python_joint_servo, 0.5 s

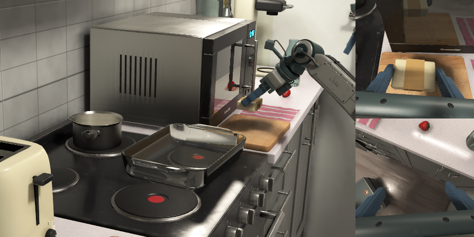R joints 40 10 77 33 -105 128, 719 -253 1084, 20 38 -90, 86 -52 -3, 110. L joints 8 18 109 -3 -75 -151, 614 397 1028, 65 30 -69, 42 -91 0, 76. Torso joints 918. Camera -503 1619 1451, 73 -62 -29, -64 -77 4
right.servo_j([0.703, 0.183, 1.352, 0.575, -1.827, 2.230])
right.gripper.move(0.110)
left.servo_j([0.139, 0.305, 1.904, -0.058, -1.317, -2.639])
left.gripper.move(0.076)
torso.move(0.918)

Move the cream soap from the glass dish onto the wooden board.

right.servo_j([0.703, 0.184, 1.351, 0.576, -1.827, 2.230])
left.servo_j([0.105, 0.192, 1.774, -0.158, -1.148, -2.660])
left.gripper.move(0.073)
